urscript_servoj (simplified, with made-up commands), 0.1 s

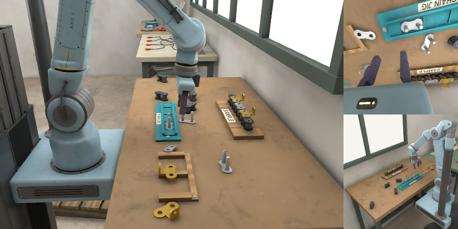R joints 2 6 2 128 -16 61 -17, 380 1 101, -11 1 -99, -1 100 1, 46. Torso joints 461. Camera 316 -816 422, 4 92 -40, 100 -5 0
servoj([0.0355, 0.1115, 0.0382, 2.2357, -0.2816, 1.0572, -0.2950])
rq_move(92)
set_torso([0.461])

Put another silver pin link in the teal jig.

servoj([0.1147, 0.1644, -0.0099, 2.1594, -0.2914, 1.0548, -0.4274])
rq_move(82)
